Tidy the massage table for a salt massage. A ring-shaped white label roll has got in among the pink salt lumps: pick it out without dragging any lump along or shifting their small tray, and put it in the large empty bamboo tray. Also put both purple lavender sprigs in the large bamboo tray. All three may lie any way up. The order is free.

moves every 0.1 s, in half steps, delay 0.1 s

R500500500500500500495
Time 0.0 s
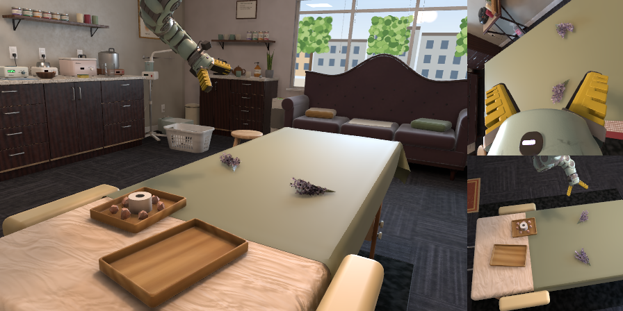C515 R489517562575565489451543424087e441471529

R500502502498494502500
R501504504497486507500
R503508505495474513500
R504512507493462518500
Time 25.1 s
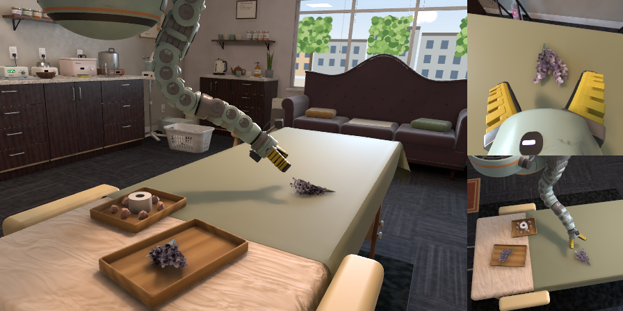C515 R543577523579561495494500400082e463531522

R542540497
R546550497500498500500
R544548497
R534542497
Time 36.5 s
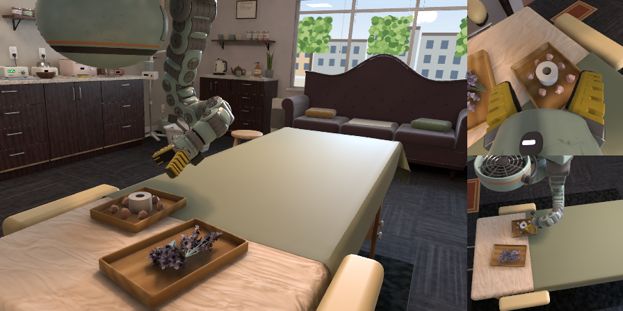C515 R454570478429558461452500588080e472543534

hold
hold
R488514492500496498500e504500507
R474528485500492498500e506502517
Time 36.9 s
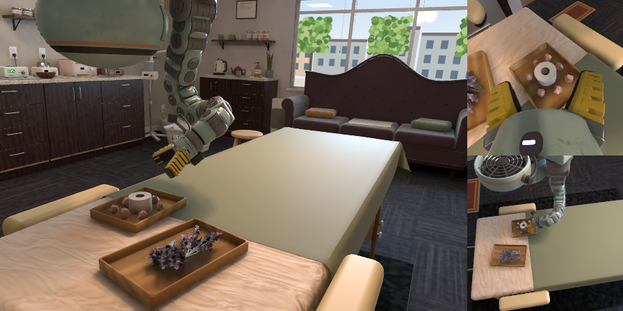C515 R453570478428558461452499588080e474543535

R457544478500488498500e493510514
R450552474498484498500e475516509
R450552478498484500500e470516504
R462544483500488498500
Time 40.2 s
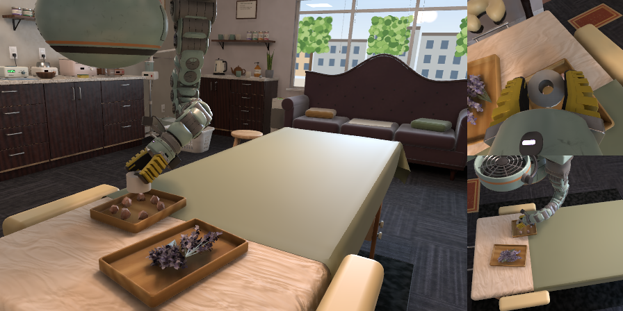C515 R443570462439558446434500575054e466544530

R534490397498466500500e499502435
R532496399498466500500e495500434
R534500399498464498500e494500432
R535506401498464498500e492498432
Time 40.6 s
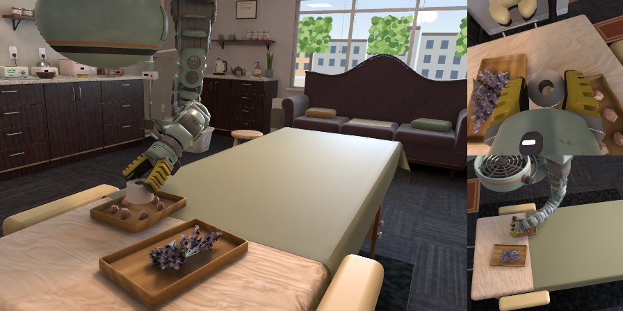C515 R449568442452557433419500558054e466544516

R535510403498466500500e490496431
R530510416498470500500e491494438
R523510434500476498500e494496450
R517506456500484498500
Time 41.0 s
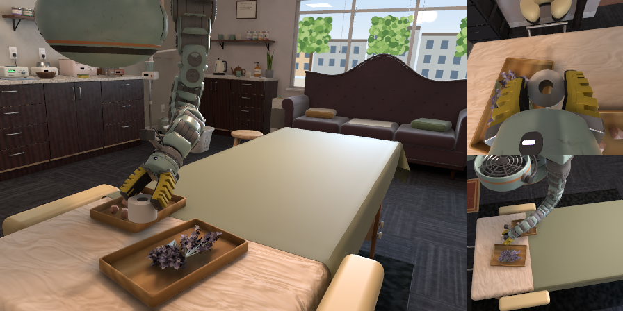C515 R455570422467556424408499539054e465544502

R511506473500490498500
R508500488
R504502497500496500500
R500502500
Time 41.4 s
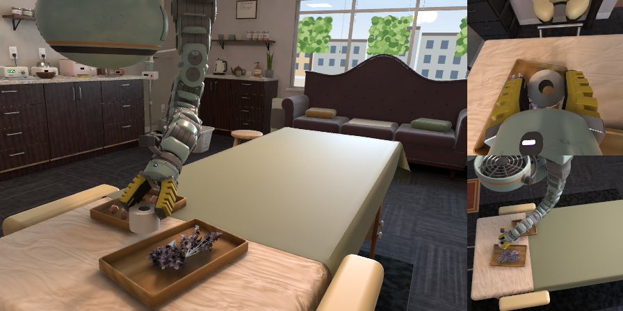C515 R458571416474556422405500531054e465543497

hold
hold
hold
R495508487
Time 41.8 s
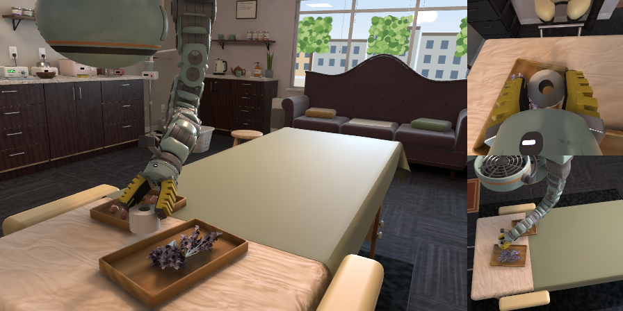C515 R458571416475556421405500530054e464543497

R490516469
R482526451
R480530441
R485538456
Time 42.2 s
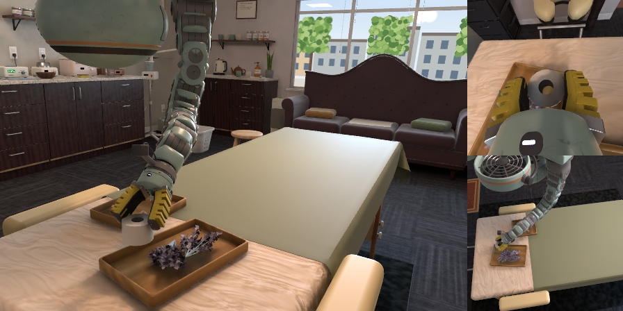C515 R455576409474556422405500531054e464543492

R495540475
R501540494
R504534499
R502526502
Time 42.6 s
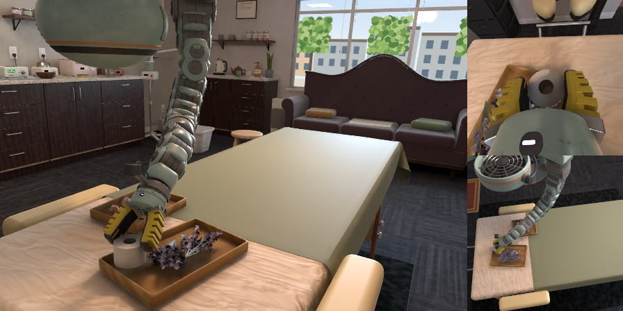C515 R453584404474556421405500531054e466542484

R504516501500500500517
hold
hold
R500500498
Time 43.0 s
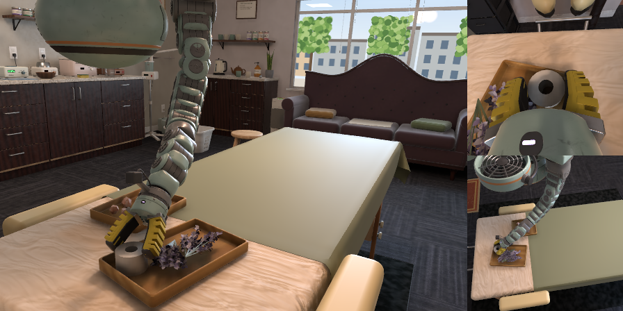C515 R453587404474556422405500531058e467543483

hold
hold
hold
hold
R498476500
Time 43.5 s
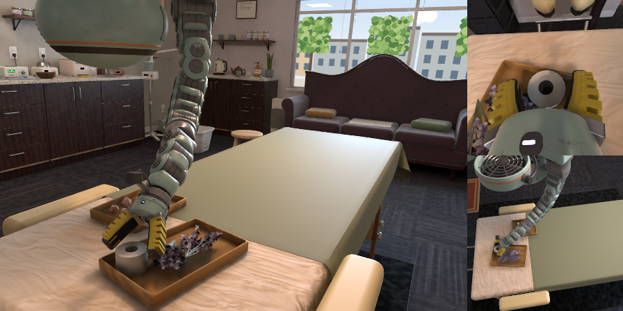C515 R453587404474556422405500531070e467542483

R496452503500502500517
R498434513
R502428522
R507422533e464478532
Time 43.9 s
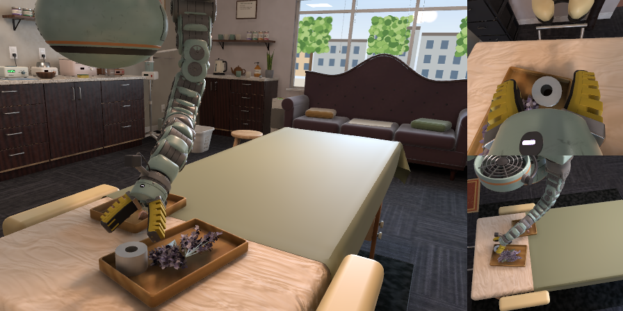C515 R453577405474557422405500532076e465542486

R512426547500502500500e454472536
R520430555e454466536
R520442555
R517452545
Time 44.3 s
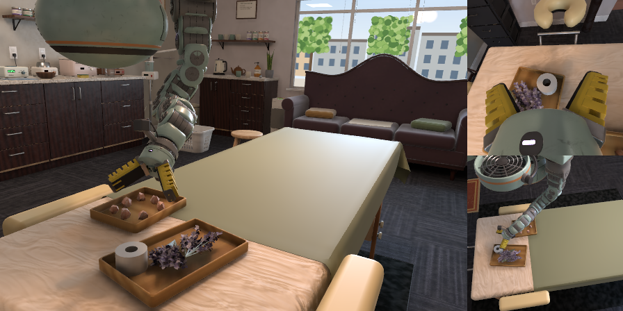C515 R457562416474556422405500531087e456537494

R510472527500500500500
R502490510
hold
hold
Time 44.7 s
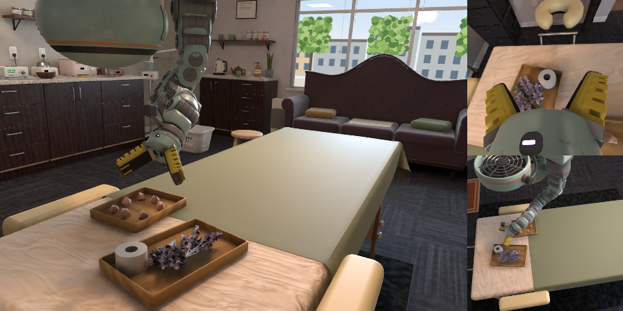C515 R458557420474557422405500531087e454534498

hold
hold
hold
hold
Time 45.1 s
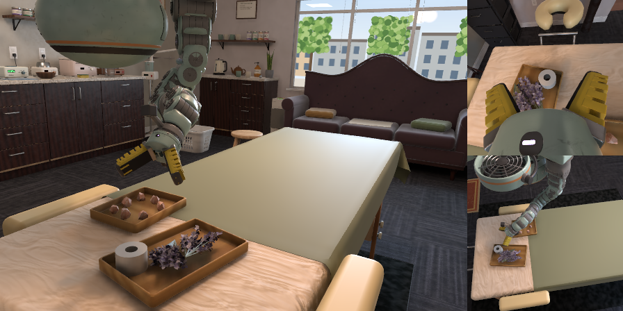C515 R459557420474557422405500531087e454534497

hold
hold
hold
hold
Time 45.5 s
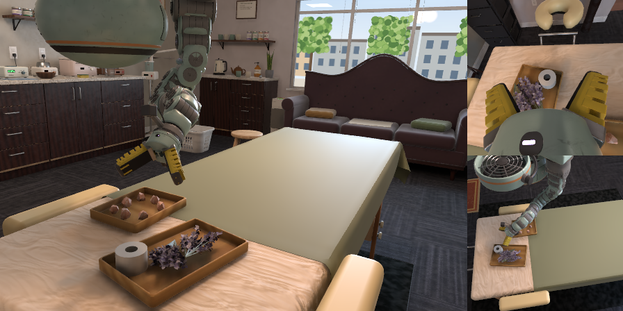C515 R459557420474557422405500531087e454534497

done
